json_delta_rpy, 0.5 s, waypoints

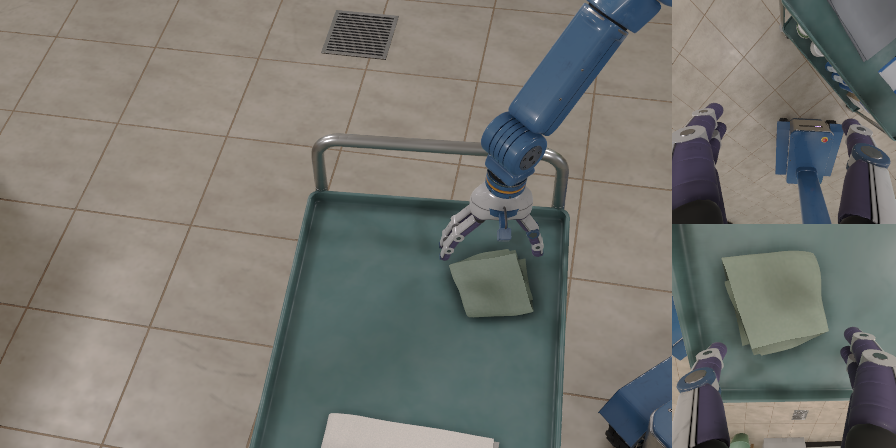R 572 -305 864, 10 -4 -99, 85 -52 10, 126, tips 0 -74 146, 12 74 147, -12 73 147. L 658 225 826, 0 0 -100, 0 -100 0, 126, tips 0 75 145, 12 -74 147, -12 -74 147. Camera 1274 558 2261, -29 -57 -77, -85 52 -7

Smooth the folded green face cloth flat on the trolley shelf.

{"right": {"position": {"x": 9.0, "y": -0.4, "z": -1.3}, "rotation": {"roll": -1.2, "pitch": -0.5, "yaw": 9.8}, "thumb": {"thumb_x": 0.0, "thumb_y": 0.1, "thumb_z": -0.4}, "index": {"index_x": 0.0, "index_y": -0.1, "index_z": 0.1}, "middle": {"middle_x": 0.0, "middle_y": -0.3, "middle_z": -0.1}}, "left": {"position": {"x": 0.3, "y": 0.4, "z": -0.2}, "rotation": {"roll": 0.0, "pitch": -0.1, "yaw": 0.0}}}
